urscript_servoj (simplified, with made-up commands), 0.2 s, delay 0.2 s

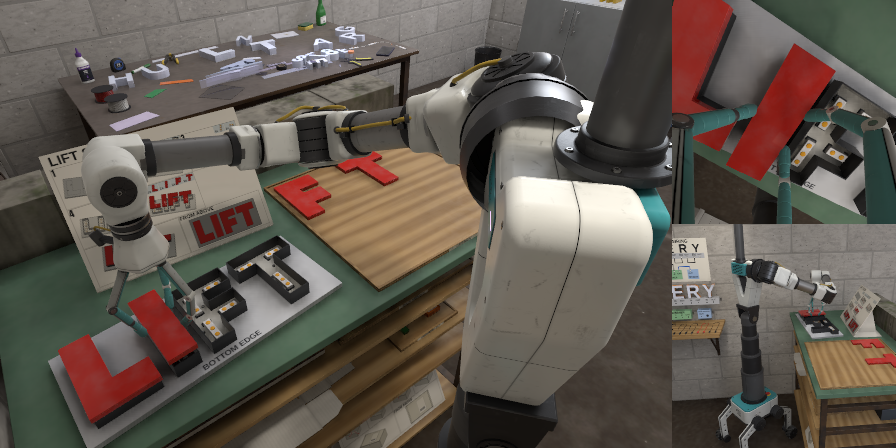R joints 62 29 -61 84 -116 100 -12, 559 -87 929, 0 0 -100, -53 -85 0, 59, tips 0 -43 199, 27 18 198, -29 17 199. Torso joints 434. Base. Camera 98 352 1549, 23 -76 -60, -96 -27 -3
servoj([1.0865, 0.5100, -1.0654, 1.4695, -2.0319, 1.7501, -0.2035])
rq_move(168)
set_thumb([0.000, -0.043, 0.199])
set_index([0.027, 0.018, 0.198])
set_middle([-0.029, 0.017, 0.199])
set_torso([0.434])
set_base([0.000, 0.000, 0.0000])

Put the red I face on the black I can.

servoj([1.0977, 0.4741, -1.0793, 1.3863, -2.0237, 1.7668, -0.2450])
rq_move(190)
set_thumb([0.000, -0.024, 0.196])
set_index([0.024, 0.004, 0.196])
set_middle([-0.027, 0.005, 0.197])
set_base([0.000, 0.000, -0.0003])
